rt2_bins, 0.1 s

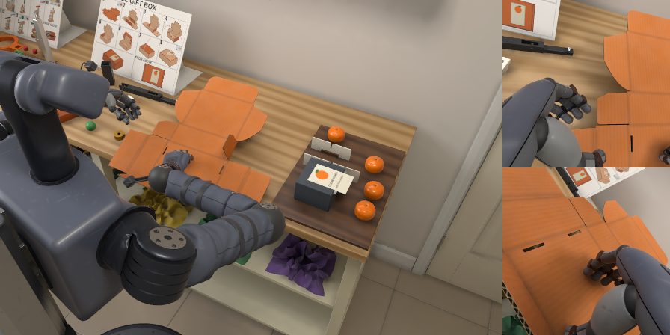R 452 174 822, 37 8 -93, 67 67 32, 70, tips 14 4 125, 21 89 125, 4 90 125, -12 90 122, -28 92 108. L 472 401 918, 13 -77 -63, -89 -37 26, 51, tips 15 -14 124, 21 -80 125, 4 -80 125, -12 -80 122, -28 -83 109. Base. Camera -170 -604 1815, 56 45 -70, 64 -77 2

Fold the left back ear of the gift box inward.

0 128 128 128 128 128 128 65 128 128 128 128 128 128 128 128 128 128 128 128 128 128 128 132 129 127 117 145 138 118 128 128 128 128 128 128 128 128 128 128 128 128 128 128 128 128 128 128
